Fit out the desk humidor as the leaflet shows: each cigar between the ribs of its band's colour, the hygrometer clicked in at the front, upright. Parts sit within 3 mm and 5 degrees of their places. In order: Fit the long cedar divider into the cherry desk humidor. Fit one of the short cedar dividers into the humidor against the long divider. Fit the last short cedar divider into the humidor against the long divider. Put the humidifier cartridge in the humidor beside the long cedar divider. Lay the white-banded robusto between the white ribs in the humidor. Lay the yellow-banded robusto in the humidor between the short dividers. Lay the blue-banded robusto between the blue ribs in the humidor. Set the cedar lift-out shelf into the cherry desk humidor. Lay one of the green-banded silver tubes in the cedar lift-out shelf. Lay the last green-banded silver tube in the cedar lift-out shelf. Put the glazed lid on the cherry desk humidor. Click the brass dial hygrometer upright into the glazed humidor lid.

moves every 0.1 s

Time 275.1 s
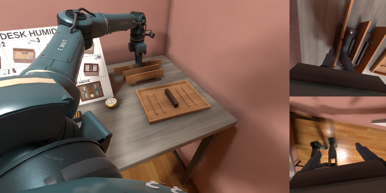C542 R596548228500600500570500429110e594501152 L491595413500600500537500407030e452532350 E545542

L500505500
hold
hold
L500500500
L500500500500500500470
hold
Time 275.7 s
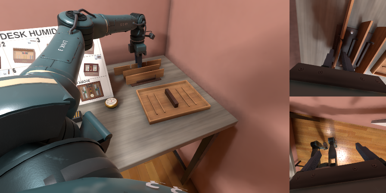C542 R596548228500600500570500429110e594501152 L491596413500600500537500407022e452532350 E545542

hold
hold
hold
hold
L500499500
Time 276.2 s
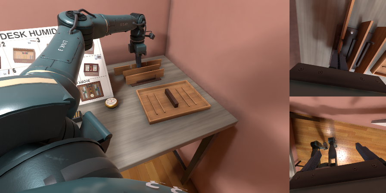C542 R596548228500600500570500429110e594501152 L491596413500600500537500407003e452532350 E545542

L500492500
L500482500
L501469500
L501458499
L501450497
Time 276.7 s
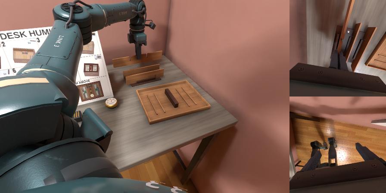C542 R596548228500600500570500429110e594501152 L491581413500600500537500407003e452528349 E545542

L501446495
L502445493500501500500
L502446490
L503447485499502500500e504475492
L504448481499502500500
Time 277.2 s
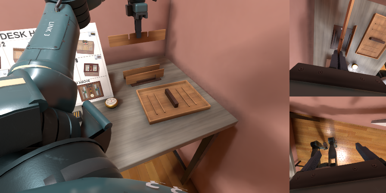C542 R596548228500600500570500429110e594501152 L492553408500600500535499406003e453517346 E545542

L505451475500503500500
L507456469500504500500
L508463462500504500500
L509469457499504500500
L510478451499505500500
